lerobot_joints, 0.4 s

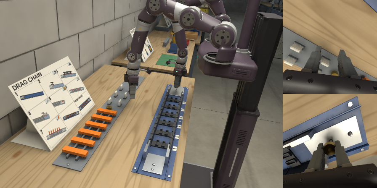R joints -8 28 71 97 0 -17 -159, 246 -164 51, 1 0 -100, -23 -97 0, 27. L joints -7 70 -7 103 0 14 30, 465 138 80, 0 0 -100, -38 92 0, 42. Torso joints 860. Base. Camera 160 1268 656, 20 -88 -44, -97 -25 7
{"right_j1.pos": -7.8, "right_j2.pos": 28.3, "right_j3.pos": 70.6, "right_j4.pos": 97.3, "right_j5.pos": 0.0, "right_j6.pos": -16.7, "right_j7.pos": -159.0, "right_grip.pos": 29, "left_j1.pos": -7.2, "left_j2.pos": 70.2, "left_j3.pos": -7.4, "left_j4.pos": 103.0, "left_j5.pos": -0.3, "left_j6.pos": 13.9, "left_j7.pos": 30.0, "left_grip.pos": 44, "t1.pos": 860.3, "forward.pos": 0.0, "left.pos": 0.0, "turn_left.pos": 0.0}

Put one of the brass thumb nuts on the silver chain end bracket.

{"right_j1.pos": -7.3, "right_j2.pos": 28.7, "right_j3.pos": 70.8, "right_j4.pos": 97.0, "right_j5.pos": 0.0, "right_j6.pos": -16.9, "right_j7.pos": -159.5, "right_grip.pos": 18, "left_j1.pos": -7.4, "left_j2.pos": 70.2, "left_j3.pos": -7.4, "left_j4.pos": 102.9, "left_j5.pos": -0.3, "left_j6.pos": 14.0, "left_j7.pos": 30.1, "left_grip.pos": 44, "t1.pos": 860.3, "forward.pos": 0.0, "left.pos": 0.0, "turn_left.pos": 0.0}
